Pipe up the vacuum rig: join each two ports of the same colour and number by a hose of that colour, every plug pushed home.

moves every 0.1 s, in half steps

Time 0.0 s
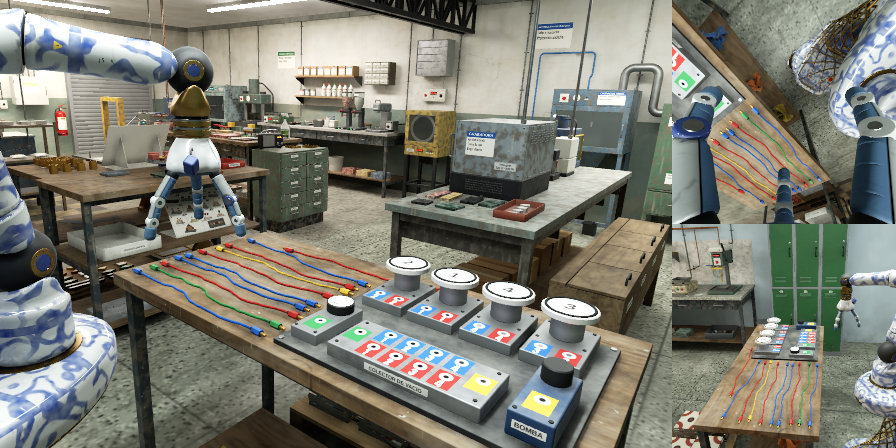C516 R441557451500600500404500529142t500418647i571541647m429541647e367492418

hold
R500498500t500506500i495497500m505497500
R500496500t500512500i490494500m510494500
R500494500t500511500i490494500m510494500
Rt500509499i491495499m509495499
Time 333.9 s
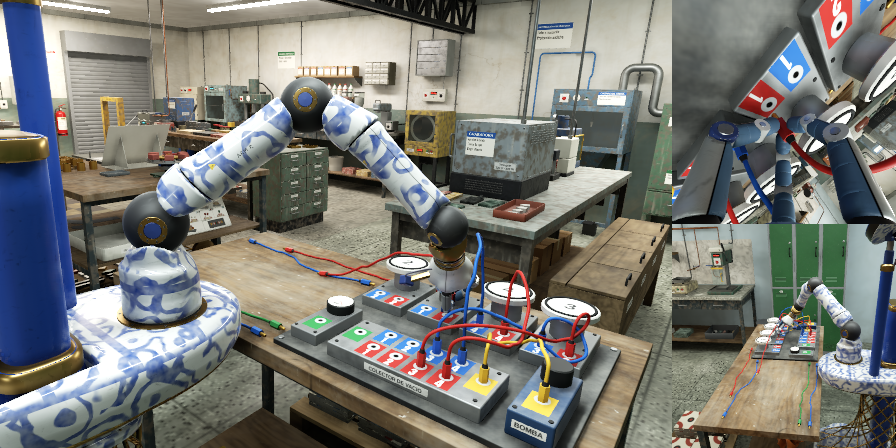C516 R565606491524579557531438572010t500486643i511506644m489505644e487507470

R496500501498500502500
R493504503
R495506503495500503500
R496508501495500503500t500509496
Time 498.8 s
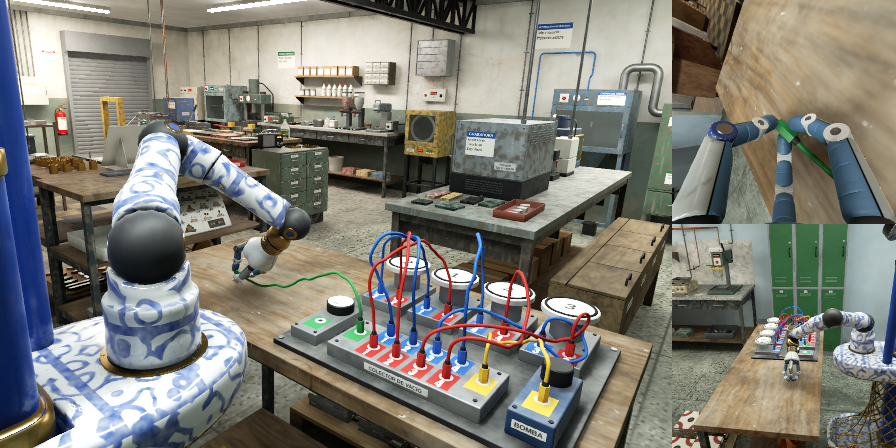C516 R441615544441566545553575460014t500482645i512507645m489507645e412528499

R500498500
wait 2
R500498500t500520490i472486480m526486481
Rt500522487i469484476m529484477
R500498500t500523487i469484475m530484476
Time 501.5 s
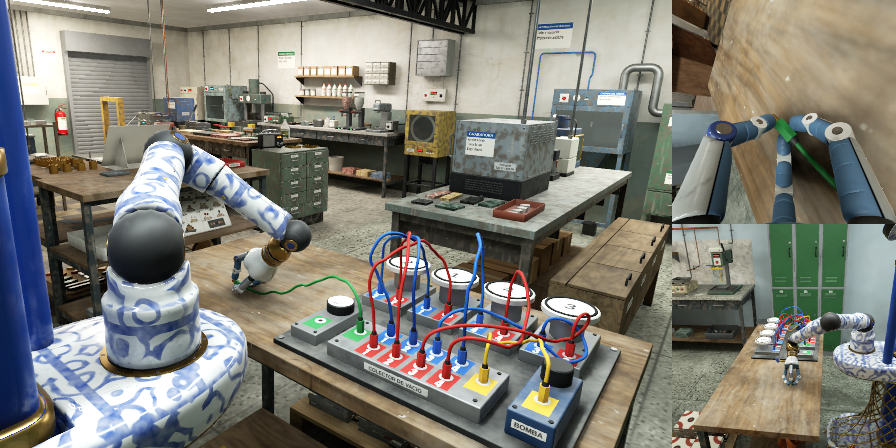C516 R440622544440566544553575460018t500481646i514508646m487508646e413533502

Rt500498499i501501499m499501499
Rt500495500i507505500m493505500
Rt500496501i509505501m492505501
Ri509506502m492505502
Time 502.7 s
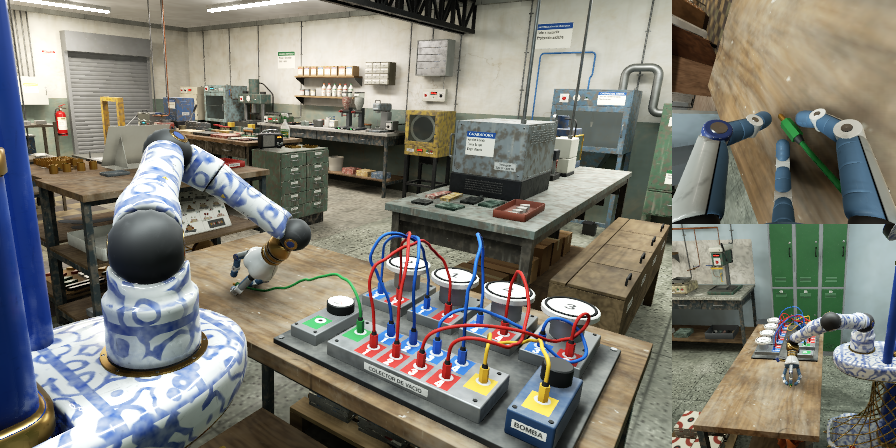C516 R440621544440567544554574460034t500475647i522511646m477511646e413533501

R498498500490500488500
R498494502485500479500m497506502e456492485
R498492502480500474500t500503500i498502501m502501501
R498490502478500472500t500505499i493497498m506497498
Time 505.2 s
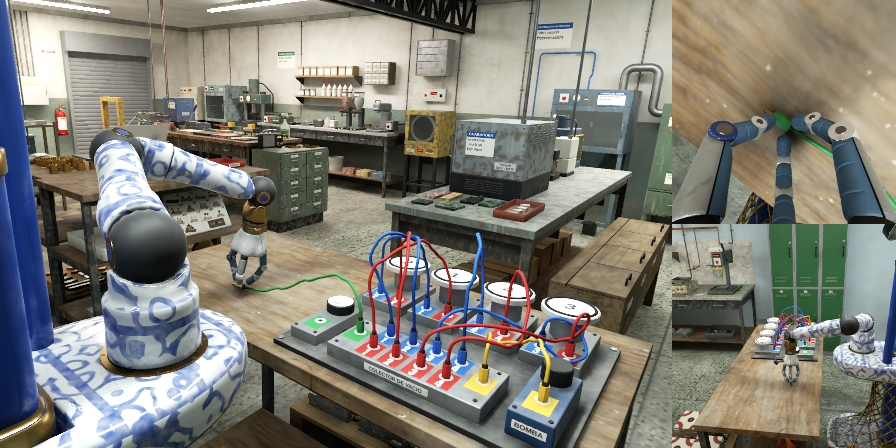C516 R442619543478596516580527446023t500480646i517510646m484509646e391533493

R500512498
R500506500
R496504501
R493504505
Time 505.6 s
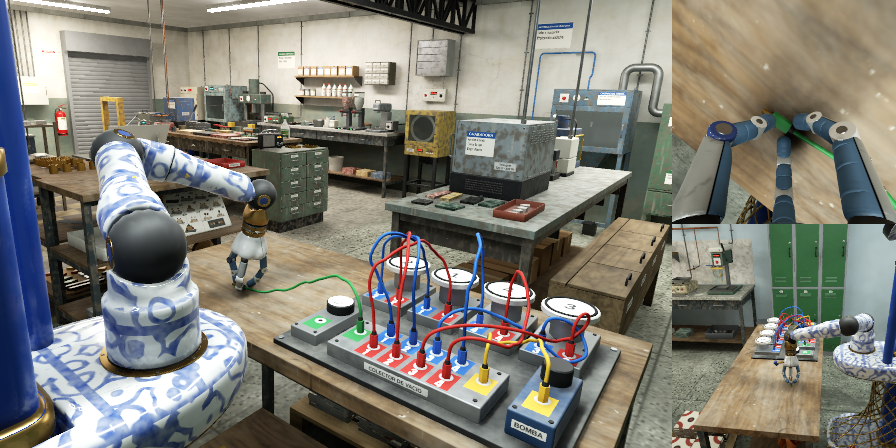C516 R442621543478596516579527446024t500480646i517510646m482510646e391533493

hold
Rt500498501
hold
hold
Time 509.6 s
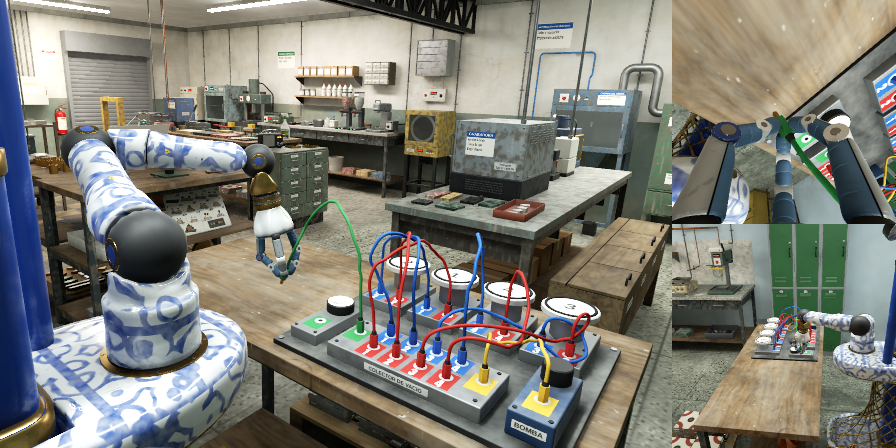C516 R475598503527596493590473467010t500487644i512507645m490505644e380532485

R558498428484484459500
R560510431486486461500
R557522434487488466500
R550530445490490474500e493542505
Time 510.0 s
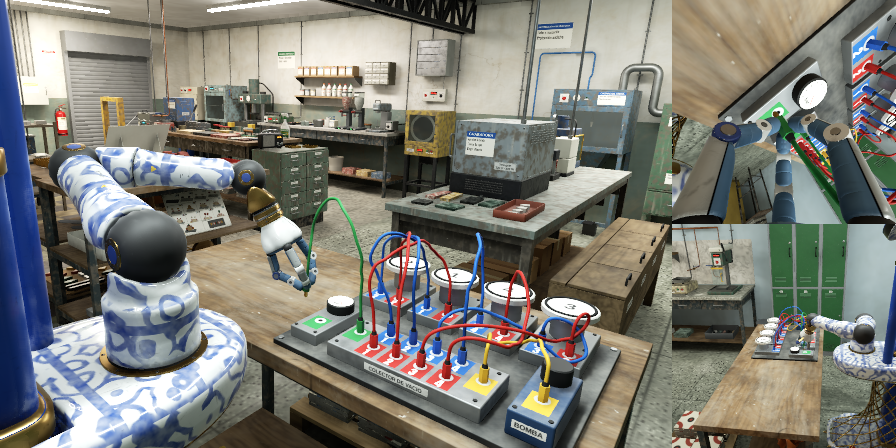C516 R487599489551585488583447480010t500487644i512507645m490505644e375541484

R539532458493494481500i471487478m528493481e501534508
R527528474e504522511
R514520486499498496500e505516509
R505510495t500512493e502504502
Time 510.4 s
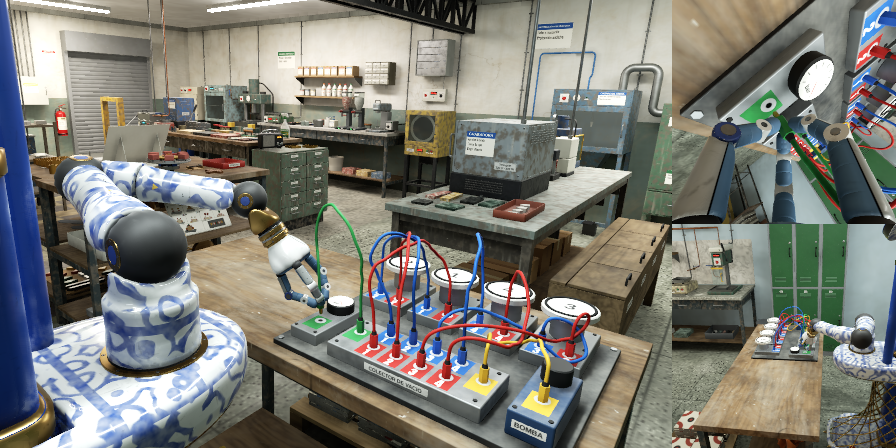C516 R494605482559580488578440484010t500487644i512507645m490505644e376546486

hold
R500500500
Rt500512494
Rm529493481
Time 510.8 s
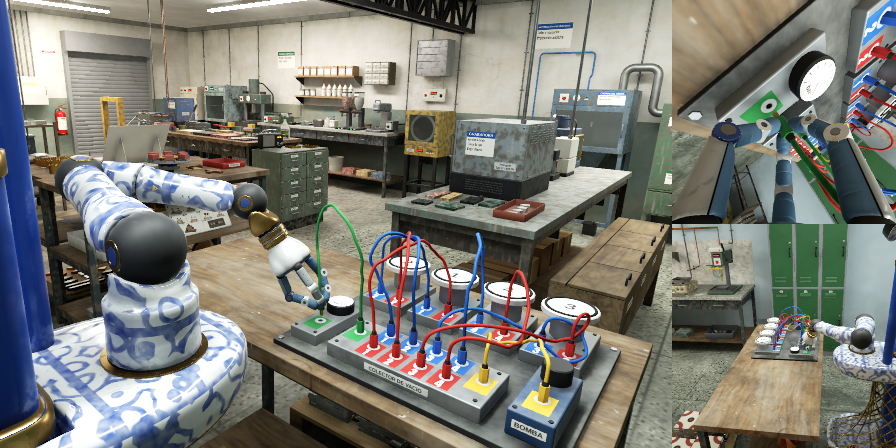C516 R494605482559580488578440485010t500487644i512507645m490505644e376546486

hold
R500502500502500502500
R500504502503500507500t500511494i471488478
R502508502503500509500
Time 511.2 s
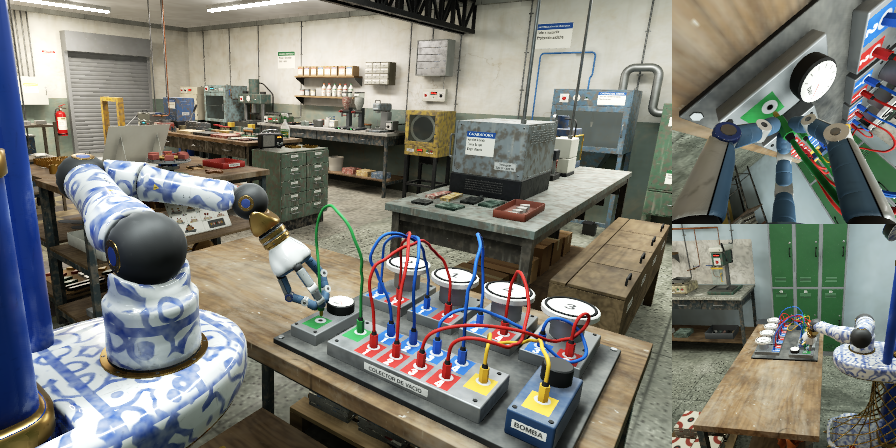C516 R493606482557581488580442484010t500487644i512507645m490506644e377544486

R502510502501500508500m529494481
R502512500501500506500
R500512500
R500512500
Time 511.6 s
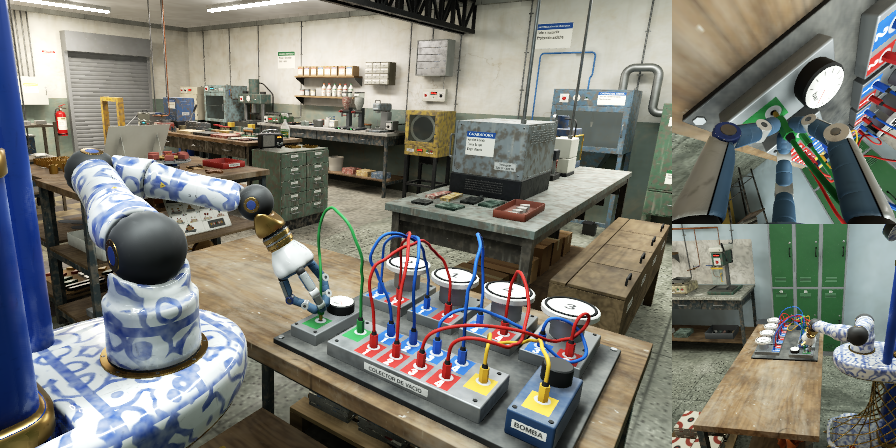C516 R494608483554584489582445483010t500487644i512507645m490506644e380542488

R500508500
R500506500
Rt500510495
hold
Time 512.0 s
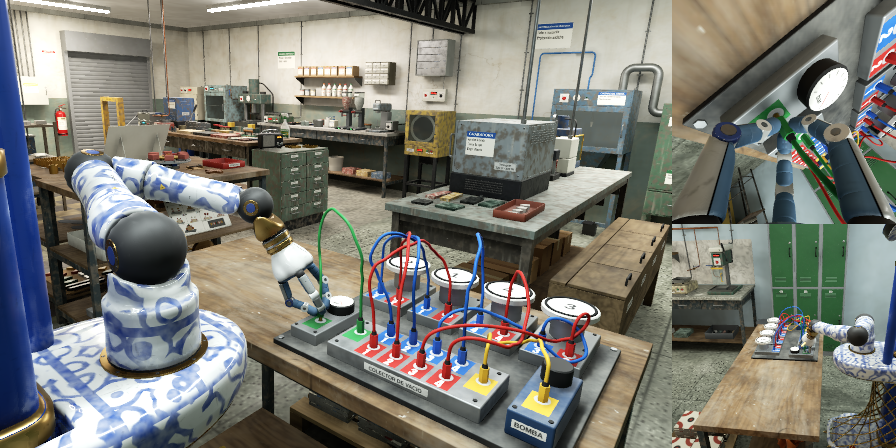C516 R494609483554584489582445484010t500487644i512508645m490506644e379543488

hold
R502506500501500506500t500513493i464483468m533490476
R502512500502500511500t500521487i459479456m539485465
R502514500502500512500t500522486i459479455m540485463
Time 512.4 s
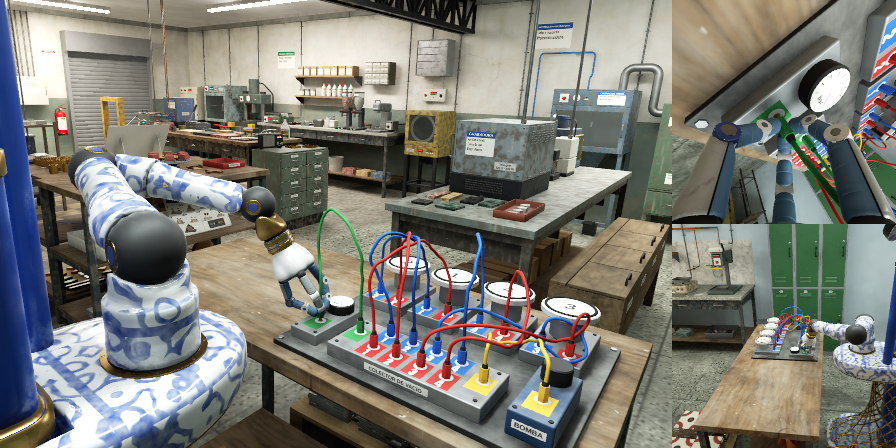C516 R494610482551585489584448483009t500488643i511508644m490506644e382541489

R502516500502500512500
R502516500504500513500i462480461
R504520501504500513500t500520487m540484462e527494519
R502522502t500525482i466476466m536478464e520502513
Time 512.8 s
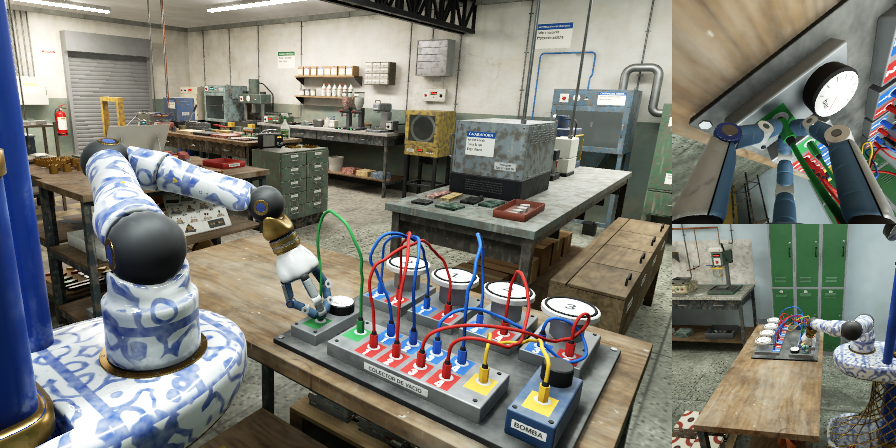C516 R494612482544589491588455482008t500490642i510510643m491508644e387538492

R502526502e511508510
hold
hold
hold
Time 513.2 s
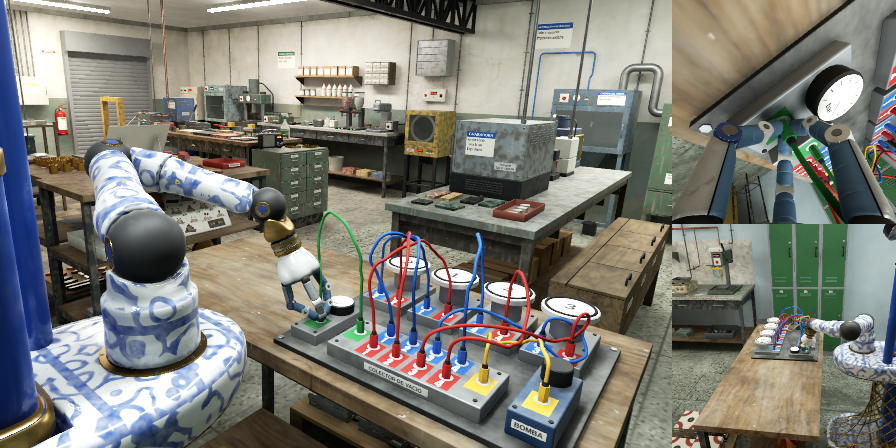C516 R494613483543590491588456482007t500490642i510509643m491507644e388538493

hold
R498508500t500517489i473482479m528483478
R496500499t500505497i491494495m509494495
R496494501500500502500t500499500i499500500m500500501
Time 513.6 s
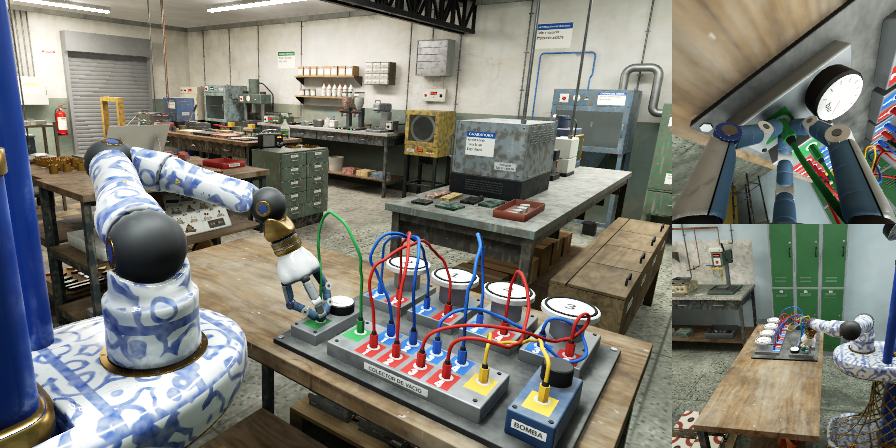C516 R494612483543590491588456482009t500490642i511510644m490507645e387537492

R496490501t500499500i500500499m499500500
R496486499499500504500t500498500i500500499m500500499
R496482499501500506500t500498500i500500499m500500498
R494478501504500513500t500499500
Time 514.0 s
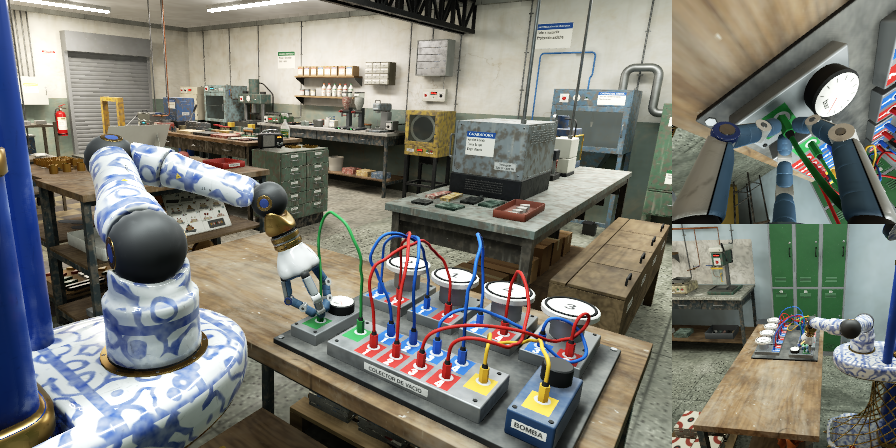C516 R493610483540591491589459482014t500488642i514512645m487509645e388535492

R487474504505500519500i499500499m500500499
R479468505506500527500t500491502i507502500m491505500
R468462507505500533500t500488503i509503501m490505501e535444494
R450448510506500537500t500488503i509502502m490505502e521444483
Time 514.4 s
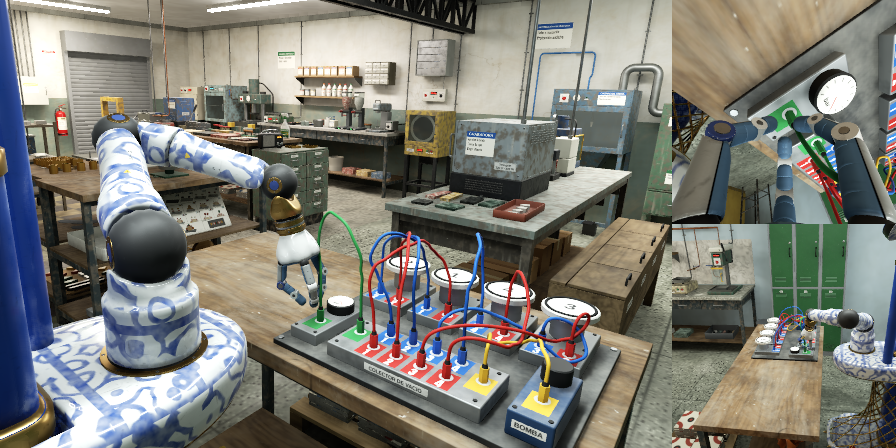C516 R488604484523597495595476481026t500480644i518513645m482512645e394524491

R432438517506500535500i506501502e501446470
R421440538500500524500t500496501e466470462
R423448562496500510500t500498501e441502464
R433462586494500497500t500498501e436524471
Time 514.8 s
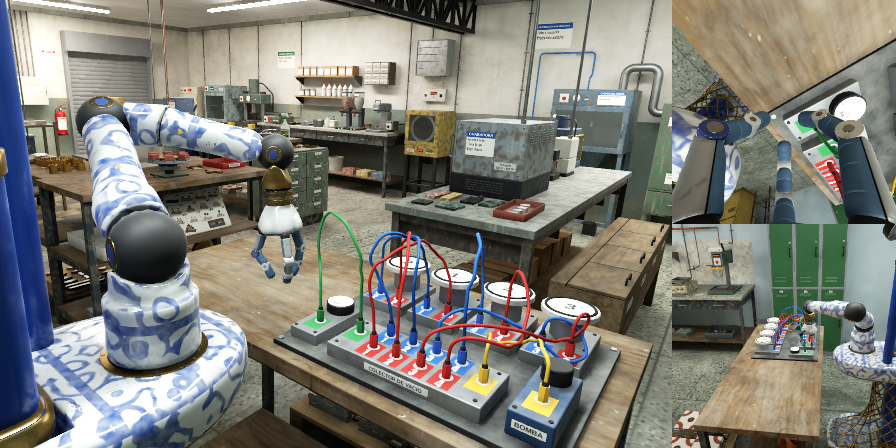C516 R472592491507600496598493481038t500473646i523514646m476514646e388518484

R445470600496500489500i501500500e446536481
R457476590500500488500e460534487
R464476571504500490500t500497500i503502500m497501500e469524489
R474480546503500494500t500492500i508505500m492504500
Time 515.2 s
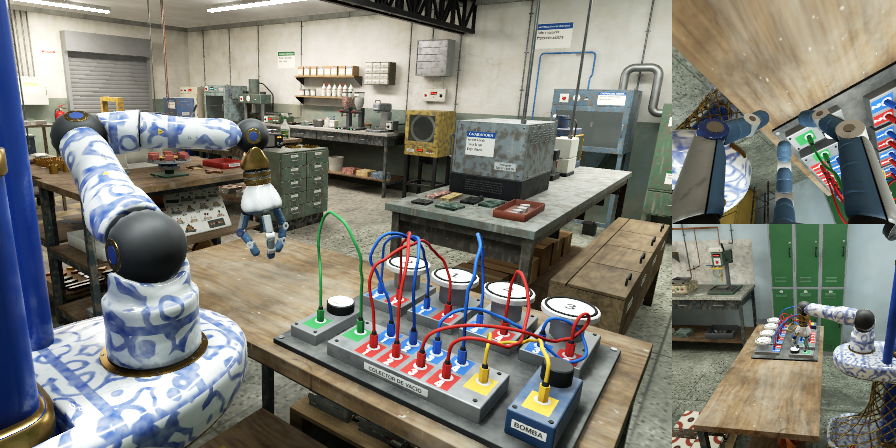C516 R463585509515599495597485481041t500471646i524514647m476514646e379525481

R482486525t500490500i509505500m491505500
R492492513i507504500
R497498504502500500500
hold
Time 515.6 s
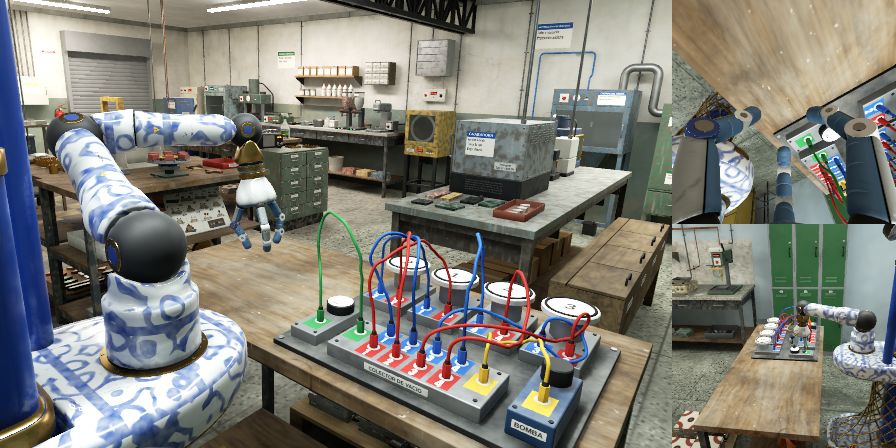C516 R461584513516599496597484480060t500462646i533519647m467519646e378525480

hold
hold
hold
hold
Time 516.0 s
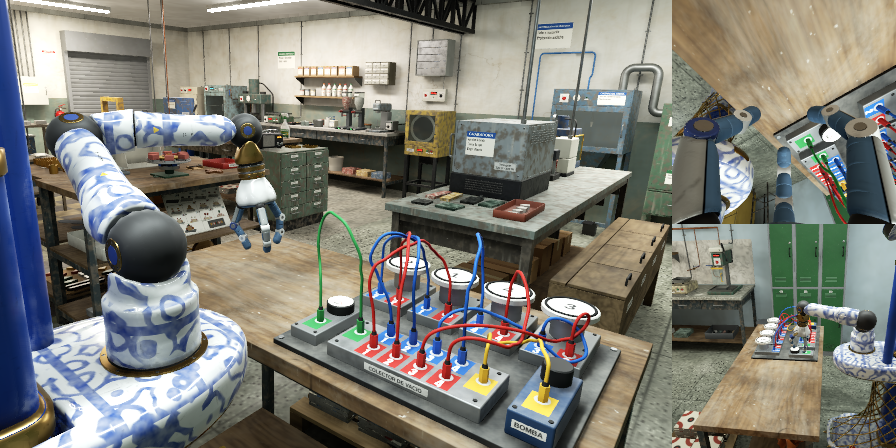C516 R461584513516599496597484480061t500462646i533519647m467519646e378525480

hold
hold
hold
hold
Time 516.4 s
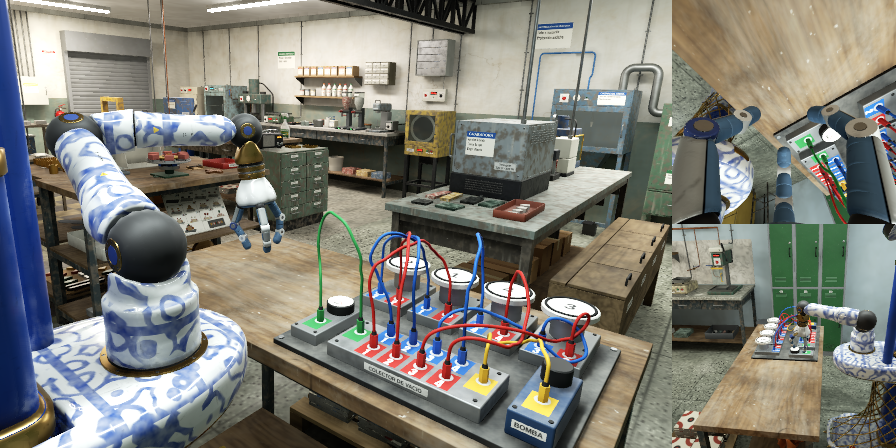C516 R461584513516599496597484480061t500461646i533519647m467519646e378525480

done
